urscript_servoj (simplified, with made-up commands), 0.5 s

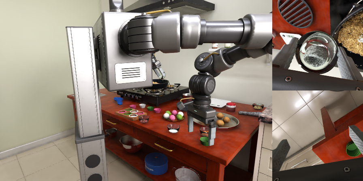R joints 91 33 -126 143 -66 -27 -165, 301 -249 116, 0 0 -100, 0 100 0, 110. L joints 97 80 -95 117 -63 -9 130, 499 463 268, 48 -13 -87, -3 98 -17, 69. Torso joints 797. Base. Camera -141 -766 451, 32 92 -21, 94 -33 -4
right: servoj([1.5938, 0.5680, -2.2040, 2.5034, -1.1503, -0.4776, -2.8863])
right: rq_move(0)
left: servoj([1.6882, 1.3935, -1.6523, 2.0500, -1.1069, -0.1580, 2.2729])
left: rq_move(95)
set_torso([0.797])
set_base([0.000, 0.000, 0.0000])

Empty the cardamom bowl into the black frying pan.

right: servoj([1.5922, 0.5709, -2.2036, 2.5023, -1.1496, -0.4785, -2.8906])
left: servoj([1.9370, 0.9991, -1.9180, 2.2301, -1.3011, 0.0012, 2.7027])
left: rq_move(118)
set_base([0.000, 0.000, 0.0002])
